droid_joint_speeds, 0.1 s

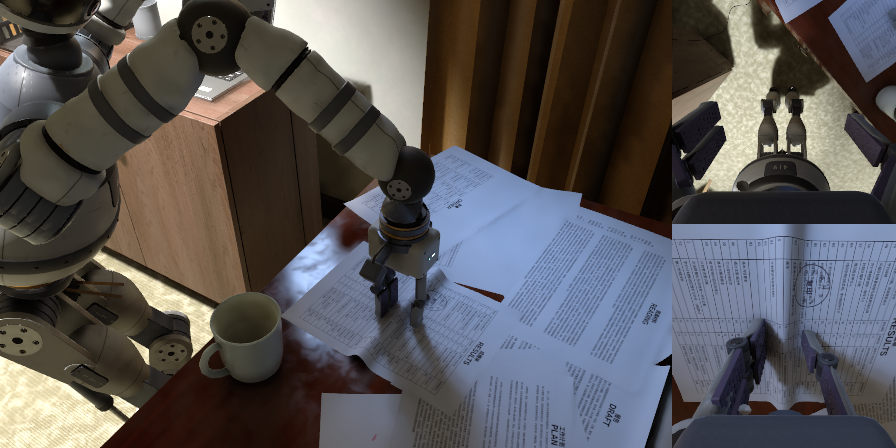R joints 148 -7 -24 86 31 -49 -72, 483 -296 19, 0 0 -100, 65 -76 0, 38. L joints 155 9 86 81 -48 -99 75, 343 -10 283, 0 0 -100, 0 -100 0, 120. Torso joints 385. Camera 296 -875 668, 13 77 -63, 98 -20 -4

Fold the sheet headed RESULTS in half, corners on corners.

[0.01, 0.00, 0.00, 0.01, 0.00, 0.00, 0.00, 0.72, 0.00, 0.00, 0.00, 0.01, 0.00, 0.00, 0.00, 0.00, 0.000]
